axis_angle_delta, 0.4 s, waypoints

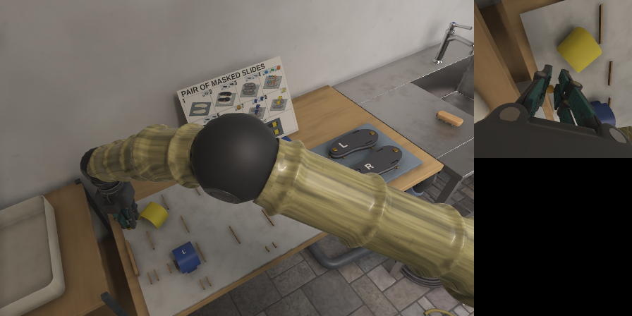R 941 -188 93, 1 0 -100, -92 -39 -1, 15. Base. Camera 392 133 853, 33 -62 -71, -91 -41 -7

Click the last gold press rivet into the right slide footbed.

position: -7.4 -6.4 2.5; rotation: -0.53 0.85 -0.08 0.4; gripper: 1.1
base: 0.0 0.0 0.0
